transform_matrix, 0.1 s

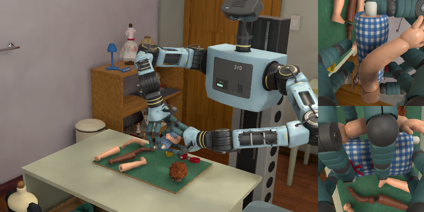R 494 4 143, -19 21 -96, 98 11 -17, 95, tips 19 -58 131, 19 54 131, -19 57 131, -19 -53 131. L 485 17 142, 17 -95 -25, 20 -22 96, 49, tips 18 33 131, 19 -33 131, -19 -33 131, -19 33 131. Base. Camera 1448 972 733, -65 -69 -32, -73 68 2
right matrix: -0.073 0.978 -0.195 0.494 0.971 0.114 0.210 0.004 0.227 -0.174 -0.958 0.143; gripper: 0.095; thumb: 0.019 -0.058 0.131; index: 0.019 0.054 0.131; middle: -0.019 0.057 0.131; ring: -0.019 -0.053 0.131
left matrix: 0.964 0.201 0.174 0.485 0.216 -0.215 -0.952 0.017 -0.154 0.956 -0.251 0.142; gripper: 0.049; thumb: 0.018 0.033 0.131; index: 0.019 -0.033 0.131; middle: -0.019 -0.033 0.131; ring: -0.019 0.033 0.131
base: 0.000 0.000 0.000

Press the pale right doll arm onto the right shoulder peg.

right matrix: -0.073 0.978 -0.195 0.494 0.971 0.114 0.211 0.004 0.228 -0.174 -0.958 0.143; gripper: 0.080; thumb: 0.018 -0.021 0.131; index: 0.022 0.000 0.122; middle: -0.016 -0.002 0.122; ring: -0.016 -0.004 0.123
left matrix: 0.964 0.201 0.174 0.485 0.217 -0.216 -0.952 0.018 -0.154 0.956 -0.252 0.142; gripper: 0.040; thumb: 0.018 0.028 0.131; index: 0.019 -0.028 0.131; middle: -0.019 -0.028 0.131; ring: -0.019 0.028 0.131
